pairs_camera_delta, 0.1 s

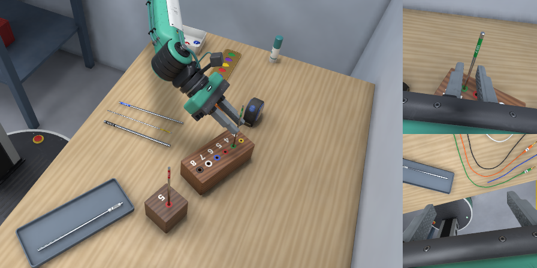R -337 134 442, -8 61 79, -46 68 -57, 110. L 81 -22 842, 71 68 18, -49 66 -57, 20. Camera 783, 8 -61 -79

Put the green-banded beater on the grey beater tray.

R: position x=+0 y=+0 z=+0 rotation rx=-0.1 ry=+0.0 rz=+0.0 | L: position x=+0 y=+0 z=+0 rotation rx=-0.3 ry=+0.1 rz=-0.1
